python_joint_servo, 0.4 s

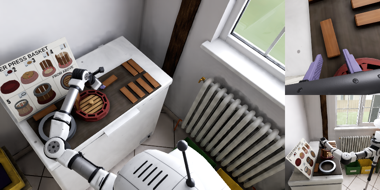R joints -30 86 77 80 82 71 32, 865 -208 67, 17 -53 -83, -98 -20 -7, 50. Torso joints 570. Base. Camera 109 158 1167, 42 -40 -82, -57 -82 11
arm.servo_j([-0.529, 1.498, 1.344, 1.395, 1.439, 1.239, 0.563])
arm.gripper.move(0.050)
torso.move(0.570)
base.move(0.000, 0.000, 0.000)

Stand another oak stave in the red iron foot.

arm.servo_j([-0.534, 1.452, 1.332, 1.388, 1.423, 1.193, 0.522])
